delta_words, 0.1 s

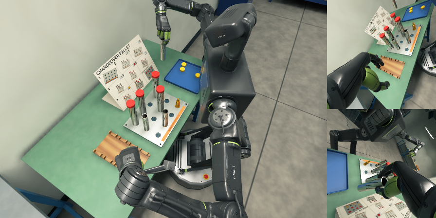R -2 664 924, -16 97 -20, 37 -13 -92, 24, tips 15 25 124, 23 64 125, 6 65 126, -10 43 56, -22 42 51. L -97 641 189, 0 100 0, 35 0 -93, 52, tips 15 -14 124, 24 -80 125, 6 -80 125, -10 -40 66, -22 -39 59. Base. Camera 977, 0 83 56, 100 0 0

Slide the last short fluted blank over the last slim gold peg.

R right 16 up 1 near 48 tipnear 1 ccw 10 close 15t500521494i499490497m500488495r500500500l500500501 L right 0 open 1t500500499i500500500m501500501r500500500l500500500 B500500500
